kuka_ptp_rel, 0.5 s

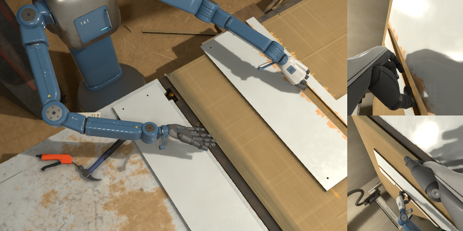R joints 69 19 -88 72 -29 13 -99, 882 208 202, 18 91 37, 38 29 -88, 42, tips 79 148 105, 38 204 138, 6 218 145, -25 206 138, -57 175 121. L joints 43 47 -22 53 24 -49 -17, 864 837 36, -1 58 -82, -100 0 1, 28, tips 24 -32 154, 23 -102 156, 8 -62 106, -14 -57 94, -30 -55 85. Torso joints 379. Camera 1475 -267 1768, -41 21 -89, 53 85 -5

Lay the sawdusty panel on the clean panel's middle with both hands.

R: PTP_REL {A1 -1.85, A2 -0.66, A3 1.47, A4 -1.85, A5 -0.52, A6 1.18, A7 -1.46}
R: GRIP(41.8)
L: PTP_REL {A1 0.50, A2 -0.58, A3 0.57, A4 -2.15, A5 2.08, A6 0.68, A7 -1.07}
L: GRIP(31.8)
L: SET_thumb({thumb_x -0.7, thumb_y 1.8, thumb_z 5.2})
L: SET_index({index_x -1.0, index_y -1.8, index_z 5.0})
